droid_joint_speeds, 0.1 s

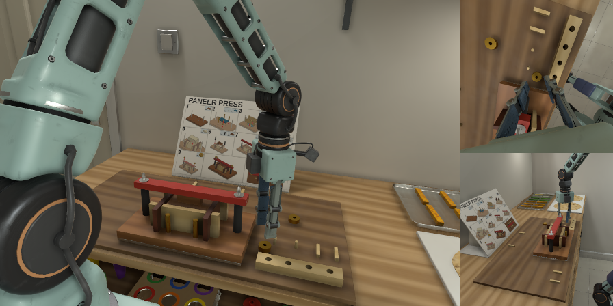R joints 11 25 -19 115 12 42 22, 416 -196 88, 0 0 -100, -86 -50 0, 41. Torso joints 360. Base. Camera -159 -254 466, 91 23 -35, 26 -97 3

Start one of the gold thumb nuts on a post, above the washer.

[0.06, 0.20, 0.03, -0.08, 0.10, -0.03, 0.02, 0.70, 0.000, 0.000, 0.000, 0.00]
